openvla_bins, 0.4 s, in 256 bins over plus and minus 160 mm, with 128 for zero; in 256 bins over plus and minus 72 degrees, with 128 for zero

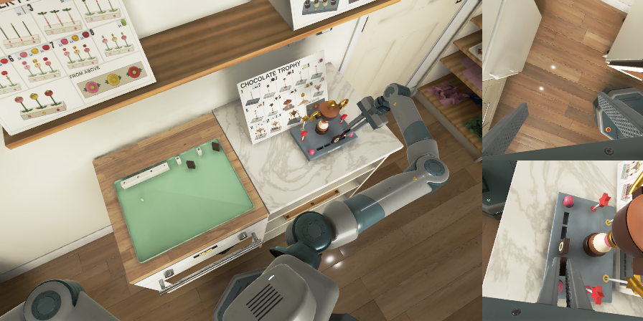R 466 -128 1296, -41 45 80, -44 -86 26, 11. L -646 664 786, 2 46 89, 52 -76 38, 128. Base. Camera 2063, -2 -46 -89

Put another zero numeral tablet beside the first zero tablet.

128 132 134 128 128 129 15 128 128 128 128 128 128 255 128 128 128
